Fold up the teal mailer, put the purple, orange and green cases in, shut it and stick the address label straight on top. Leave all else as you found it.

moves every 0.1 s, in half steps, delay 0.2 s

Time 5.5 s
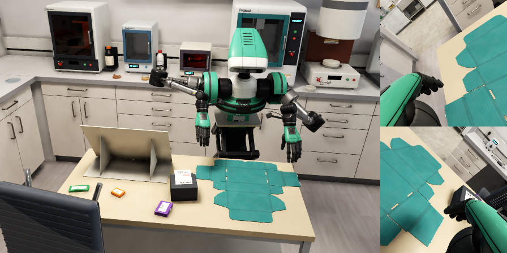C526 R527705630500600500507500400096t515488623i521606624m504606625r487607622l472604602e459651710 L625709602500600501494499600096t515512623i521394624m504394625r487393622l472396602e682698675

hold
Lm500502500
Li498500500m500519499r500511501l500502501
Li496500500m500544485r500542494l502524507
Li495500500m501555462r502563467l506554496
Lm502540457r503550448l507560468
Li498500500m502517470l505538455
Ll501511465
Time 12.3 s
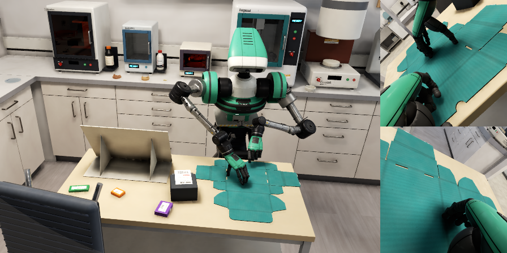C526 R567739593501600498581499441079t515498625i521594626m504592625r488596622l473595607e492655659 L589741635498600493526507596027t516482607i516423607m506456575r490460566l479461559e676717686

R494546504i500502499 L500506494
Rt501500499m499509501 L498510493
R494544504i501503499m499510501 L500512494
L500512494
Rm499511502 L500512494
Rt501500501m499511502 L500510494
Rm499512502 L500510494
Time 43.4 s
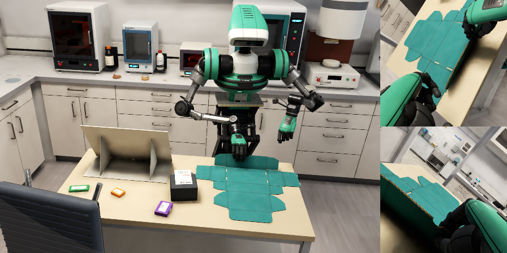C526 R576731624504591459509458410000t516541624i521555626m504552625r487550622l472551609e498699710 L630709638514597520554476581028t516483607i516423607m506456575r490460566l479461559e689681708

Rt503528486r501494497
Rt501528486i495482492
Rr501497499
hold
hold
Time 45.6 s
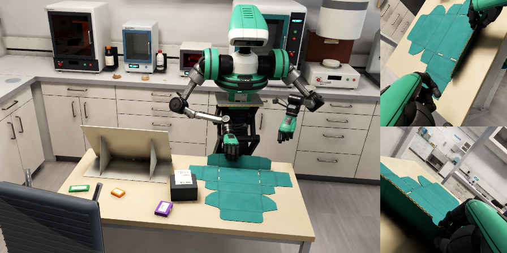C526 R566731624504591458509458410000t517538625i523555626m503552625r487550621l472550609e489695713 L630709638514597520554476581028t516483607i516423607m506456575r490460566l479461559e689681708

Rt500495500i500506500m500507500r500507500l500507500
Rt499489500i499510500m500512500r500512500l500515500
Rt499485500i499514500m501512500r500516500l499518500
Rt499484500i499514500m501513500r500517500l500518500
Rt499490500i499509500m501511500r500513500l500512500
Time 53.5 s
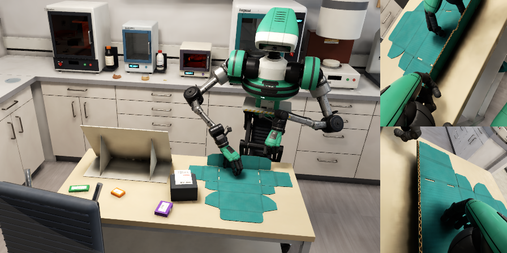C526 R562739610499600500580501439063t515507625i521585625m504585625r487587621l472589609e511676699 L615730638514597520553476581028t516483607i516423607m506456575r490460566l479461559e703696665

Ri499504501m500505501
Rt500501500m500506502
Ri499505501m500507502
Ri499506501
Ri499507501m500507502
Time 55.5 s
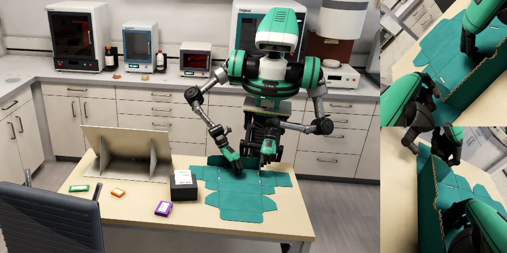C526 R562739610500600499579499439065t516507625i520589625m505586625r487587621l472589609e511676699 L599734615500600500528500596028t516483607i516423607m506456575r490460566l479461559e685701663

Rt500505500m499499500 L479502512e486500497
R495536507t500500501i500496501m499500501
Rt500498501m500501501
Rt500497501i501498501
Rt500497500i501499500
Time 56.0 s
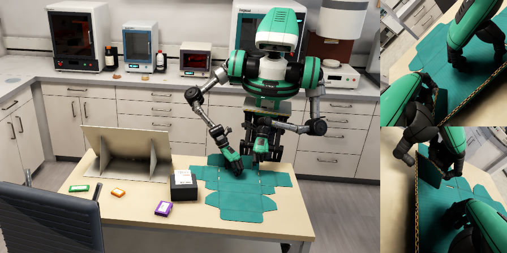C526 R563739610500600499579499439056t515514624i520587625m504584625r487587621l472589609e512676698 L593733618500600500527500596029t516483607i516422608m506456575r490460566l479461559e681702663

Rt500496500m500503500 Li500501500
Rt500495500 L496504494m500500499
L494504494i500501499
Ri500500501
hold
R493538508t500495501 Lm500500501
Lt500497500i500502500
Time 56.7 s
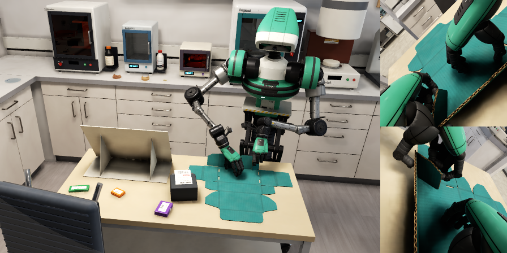C526 R563739610500600499579499439057t515513624i520586625m504585624r487587621l472589609e512676698 L592734618500600500527500596028t516483607i516423607m506456574r490460566l479461559e680702663

Lt501491499i501508500
Rt500494500 Lt501490500i501512500
Lt500501499i501506500
Lt500500499i500500499m500500499r500500499
Lt500495498i500502497m500500497r500500497l500500498
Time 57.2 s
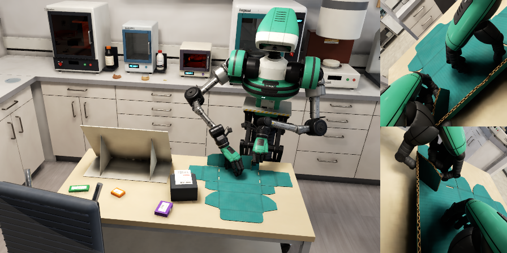C526 R563739609500600499579499439058t515513624i520586625m504586625r487587621l472589609e512676698 L592734618500600500527500596017t517477607i517431608m506456575r490460566l479461559e680702663

Li501504497
Lt500497499i500503499m500500497r500500497l501500497
Lt501495499i500504500m500500497r500500497
Lt501494499i500504500m500500497r500500497l501500498
Lt501493498i501505499m500500497r500500497l500500498
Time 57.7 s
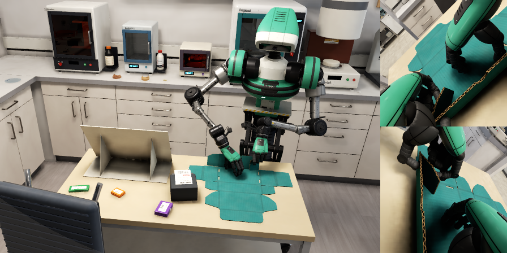C526 R563739609500600499579499439058t515513624i520586625m504586625r487587621l472589609e512676698 L592734618500600500527500596015t516475605i518433605m506456571r490460563l479461556e680702663

Lm500500497r500500497l500500498
Lt501494498i501503499m500500497l500500498
Lt501494498i500503499m500500497r500499498l500499498
Lt501493498i500503499m500500497r500499498
Lm500500497l500499499
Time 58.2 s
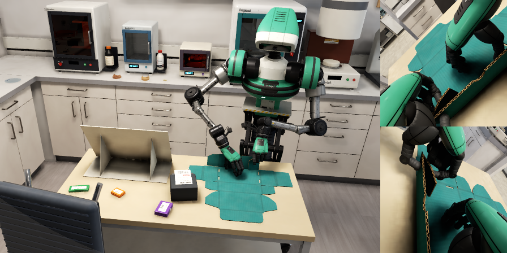C526 R563739609500600499579499439058t515513624i520586625m504586625r487587621l472589609e512676698 L592734618500600500527500596007t517470605i519439605m506455567r490460559l479460553e680702663

Lt502489497i501508498r499499499l500499499
hold
Lt501494499i500504500m500500499r500499499l500499499
Lt501494498i500502500r500499499
Lt501493498i500504500
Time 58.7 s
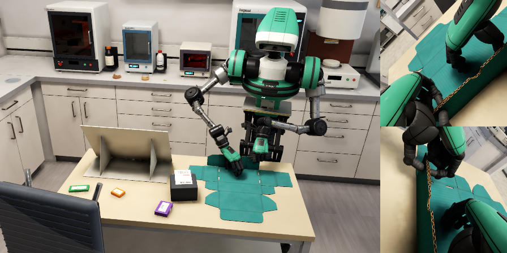C526 R563739609500600499579499439058t515513624i520586625m504586625r487587621l472589609e512676698 L592734618500600500527500596000t517465605i519444604m506455563r490459557l478459551e680702663

Lr500499499
Lt501496499i500503500
Lt501498499i500501500
L499508496t501499500m500500502r500500501l500500501
Lt501500500i500500501m500501503r500501503l501501502
L500508494i500499500m500501505r500501504l501501503
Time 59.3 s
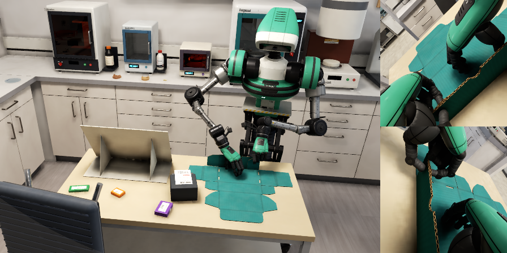C526 R563739609500600499579499439058t515513624i520586625m504586625r487587621l472589609e512676698 L592733618499600499527501596000t517464605i519444606m506455562r490457556l478458551e680702663

Li500499500m500501506r500501504l501501503
Lt500500501i500499500m500500506r500501503l500501503
Lt499500500m500500506r500501503l500501503
hold
Lm500500505r500500502
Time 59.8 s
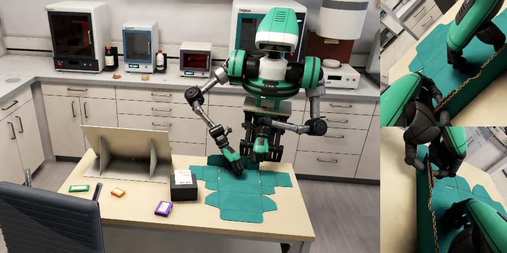C526 R563739610500600499579499439058t515513624i520586625m504586625r487587621l472589609e512676698 L592733618499600499527501596002t518466606i519442607m506456566r490459562l479460556e681702663

L498502495m500500505l500500501
Lm500500506r500500501
Lr500500501l500500501
Li500500501
L498502495
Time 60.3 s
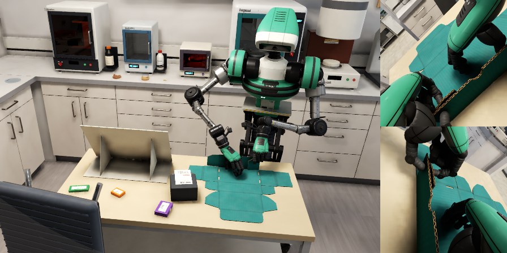C526 R563739610500600499579499439058t515513624i520586625m504586625r487587621l472589609e512676698 L592733618500600500527501596002t517467607i519442607m507457570r490460564l478460558e680702663

hold
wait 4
L498502495
hold
hold
Lt500500499i499499500
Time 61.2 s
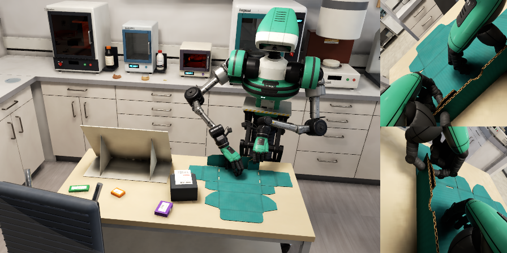C526 R563739610500600499579499439058t515513624i520586625m504586625r487587621l472589609e512676698 L592733617500600500527500596003t517467607i519442608m506456572r490459564l478460558e680701662

Lt499506502i499492500m500500502r500500501l501500501
Lt497512501i498485500r500500502
Lt499514500i498484500m500500502
Lt499511498i499490499l500501501
Lt500506498m500500501
Lt500502499
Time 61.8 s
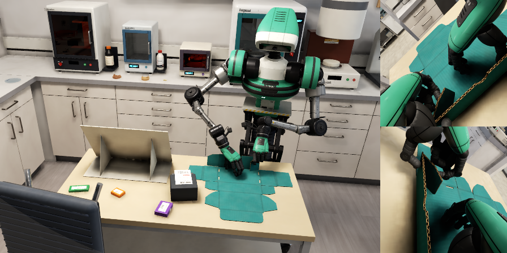C526 R563739609500600499579499439058t515513624i520586625m504586625r487587621l472589609e512676698 L592733617500600500527500596024t516480608i516426608m506456574r490460566l479460559e680701662

Li500499500
Lt500499500m499500501
hold
L499496497
L498480499
L500464500m500500499
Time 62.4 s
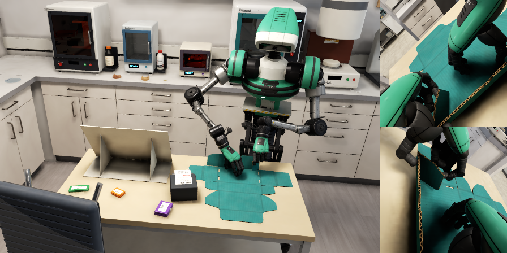C526 R563739609500600499579499439058t515513624i520586625m504586625r487587621l472589609e512676698 L592733617500600500527500596028t516483607i516423607m506456575r490460566l479461560e680701662

L499454497m501500499
L498450493501508498500
L498448482500526500500
L502462460499540502500
L514490426499546502500
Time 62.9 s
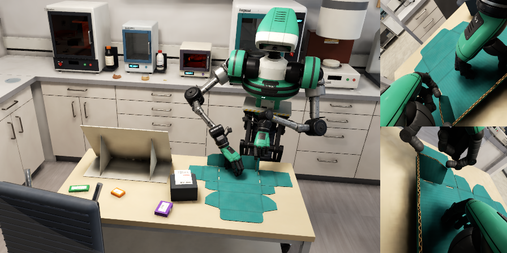C526 R563739609500600499579499439058t515513624i520586625m504586625r487587621l472589609e512676698 L593722617500600499531501595028t516483607i516423607m506456574r490460566l479461560e680700659

L521520401497548501500
L527540391497548503500
L527552391499546504500
L528556393499546504500
L528556398497546503500
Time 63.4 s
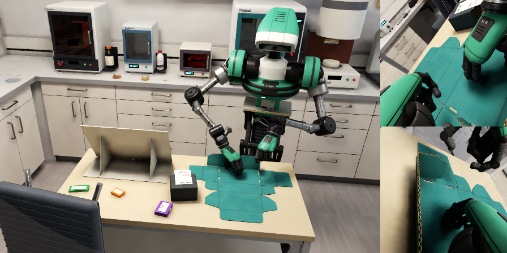C526 R563739609500600499579499439058t515513624i520586625m504586625r487587621l472589609e512676698 L597724597498600498566503575028t516483607i516423607m506456574r490460566l479461560e690692650

L528554410497546503500
L524550426496542505500
L521542442498532506500
L514540460499520504500
L506538479
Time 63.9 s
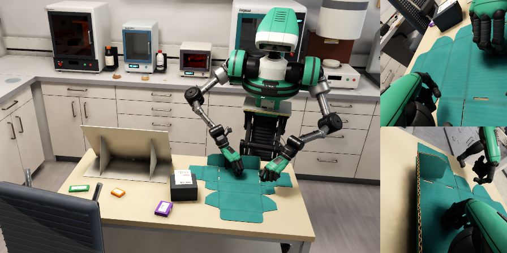C526 R563739609500600499579499439058t515513624i520586625m504586625r487587621l472589609e512676698 L604736576494600497590506543028t516483607i516423607m506456574r490460566l479461560e689685642

L498534493
hold
hold
L499502496501500498500
L499504496
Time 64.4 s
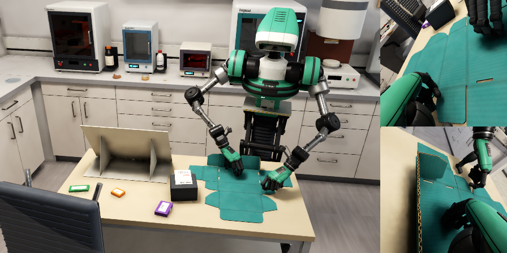C526 R563739609500600499579499439058t515513624i520586625m504586625r487587621l472589609e512676698 L605743573493600497592507538028t516483607i516423607m506456574r490460566l479461560e687686642

hold
L499504497
L503506497
L505510498
L503510497
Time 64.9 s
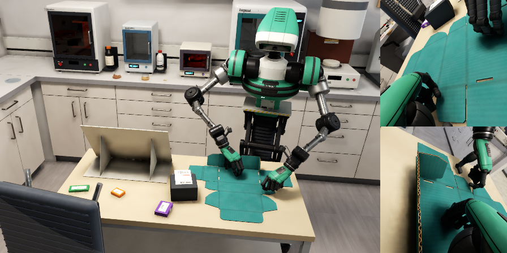C526 R563739609500600499579499439058t515513624i520586625m504586625r487587621l472589609e512676698 L606743573494600498592507538028t516483607i516423607m506456574r490460566l479461560e687686642

L499510497
L497510497
L497512497
L498512495
L497502497
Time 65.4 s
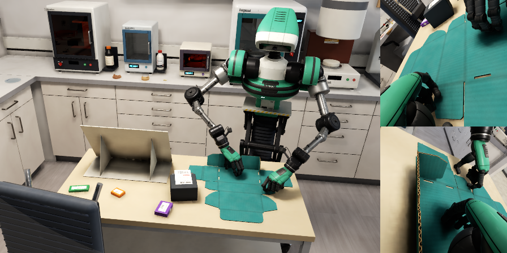C526 R563739609500600499579499439058t515513624i520586625m504586625r487587621l472589609e512676698 L606745573494600498592507538028t516483607i516423607m506456574r490460566l479461560e686686642

Lt500501500
hold
hold
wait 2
L488504498
L479504499
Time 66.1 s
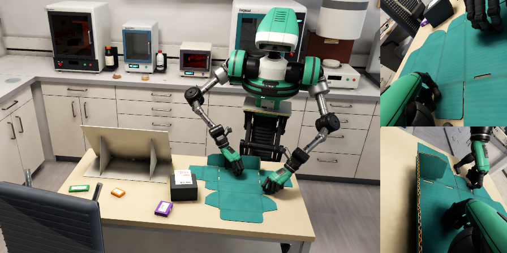C526 R563739609500600499579499439058t515513624i520586625m504586625r487587621l472589609e512676698 L606745573494600498592507538028t516483607i516423607m506456574r490460566l479461560e686686642

L479504499
hold
Lt501498499
hold
hold
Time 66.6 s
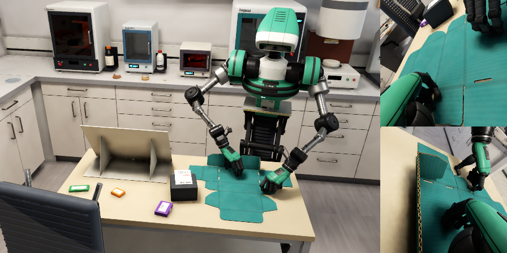C526 R563739609500600499579499439058t515512624i520586625m504586625r487587621l472589609e512676698 L604745573494600498592506538029t515484607i516423607m506456574r490460566l479461560e685686642

hold
Lt501498499
hold
Lt502497499
L491496497
L491488497
L486476497
L482466498
L475462499
L470464500t502497498
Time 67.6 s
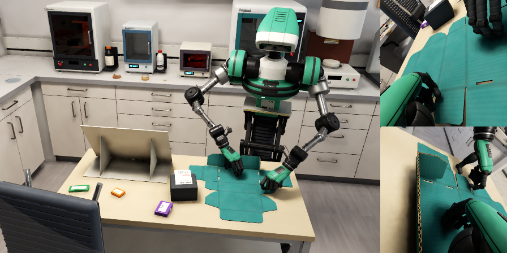C526 R563739609500600499579499439058t515512624i520585625m504586625r487587621l472589609e512676698 L604741573494600498592506538029t516484607i516423607m506456574r490460566l479461560e686685641

L464468500
L461474501
L470486500
hold
L492508497
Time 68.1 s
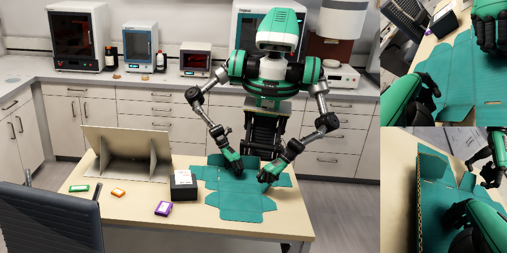C526 R563739610500600499579499439058t515512624i520586625m504586625r487587621l472589609e512676698 L598732574494600498592507538026t517481606i516423607m506456574r490460566l479461560e683684639

Lt500501500
L491510497
L470512496
L446514496499500502500t500501500
L432520499
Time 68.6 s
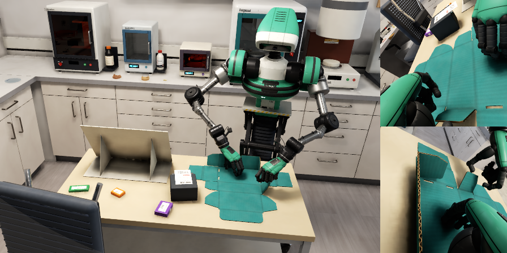C526 R563739610500600499579499439058t515513624i520586625m504586625r487587621l472589609e512676698 L596731573494600498592507538027t517482606i516423607m506456574r490460566l479461560e682683638

R492540506507500505500 L432530499t498501500
R492542506 L439542497t497503501
L441528498
L454530503t499502500
R492540510 L463534502
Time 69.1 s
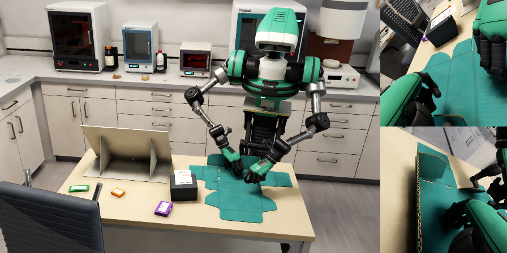C526 R563739609500600499579499439059t516512624i521586625m504586625r487587621l472589609e512676698 L580736574493600498592507538028t516483607i516423607m506456574r490460566l479461560e668683638

R492538510 L471538498t500501500
L478538496
L489526496
L495508496t501500500
L494492498
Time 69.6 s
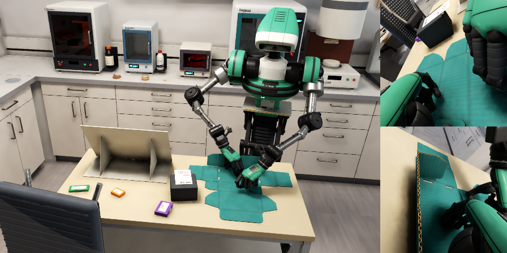C526 R563739610500600499579499439058t515513624i520586625m504586625r487587621l472589609e512676698 L574742575493600497592508538029t515484607i516423607m506456574r490460566l479461560e661682639

R493540508 L490474499
L488458498t501499500
L495454502
L531456526
L570462553
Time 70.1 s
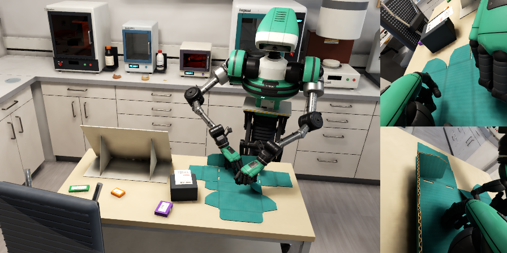C526 R563739609500600499579499439058t515512624i520586625m504586625r487587621l472589609e512676698 L573735576493600497592508538028t516483607i516423607m506456574r490460566l479461560e662681638

L597468567e629526525
L604470565
L609482556
L613498545
L615522529503504497500
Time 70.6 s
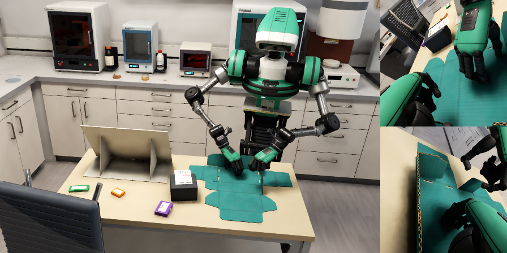C526 R563739609500600499579499439058t515512624i520586625m504586625r487587621l472589609e512676698 L596726591492600496592509538028t516483607i516423607m506456574r490460566l479461560e692687644

L614542513503506497500
L606556502503506499500
L591556495
L572548494503504499500
L553538494503504499500
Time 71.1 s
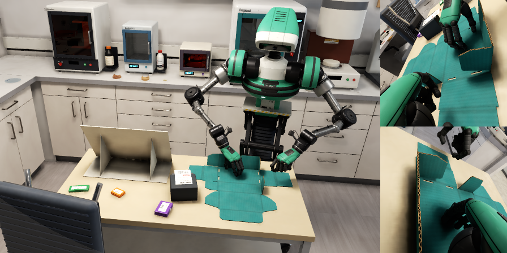C526 R563739609500600499579499439058t515512624i520586625m504586625r487587621l472589609e512676698 L624735595493600497593508535028t516483607i516423607m506456574r490460566l479461560e715683655

L527536495
L506536496
L497524497
hold
hold
